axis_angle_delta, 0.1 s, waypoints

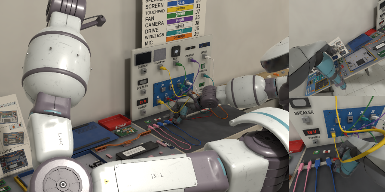R 947 -313 4, 27 50 -83, 89 -45 2, 0, tips 24 45 133, 28 73 137, 9 56 79. L 609 460 482, 0 0 -100, -100 0 0, 119, tips 21 14 152, 30 -130 154, 6 -130 154. Base. Camera -397 959 887, 72 -58 -38, -63 -78 1

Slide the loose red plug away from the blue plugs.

right position: -0.5 -0.5 0.9; rotation: 0.01 0.01 -1.00 2.7; thumb: 0.1 0.9 -0.4; index: 0.1 -1.2 -0.7; middle: 0.0 -0.1 0.1
left position: 0.0 0.0 0.0
base: 0.0 0.0 0.1
